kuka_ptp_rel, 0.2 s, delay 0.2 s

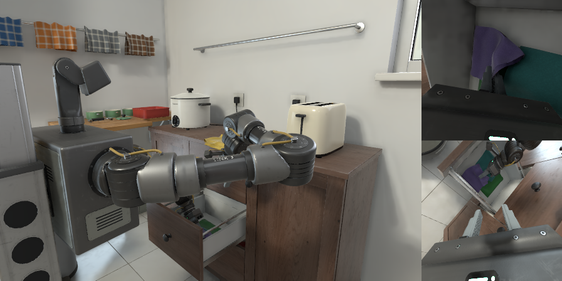R joints 97 49 -79 123 -71 3 20, 510 -193 711, 29 44 -85, 46 71 53, 44. L joints 71 10 -115 68 -24 16 -33, 538 -33 372, -6 -64 -77, 7 76 -64, 3. Torso joints 376. Base. Camera -224 -755 1080, 74 64 -23, 65 -76 -1

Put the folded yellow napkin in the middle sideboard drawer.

L: PTP_REL {A1 0.13, A2 0.17, A3 0.04, A4 0.25, A5 -0.06, A6 -0.03, A7 0.03}
L: GRIP(24.2)
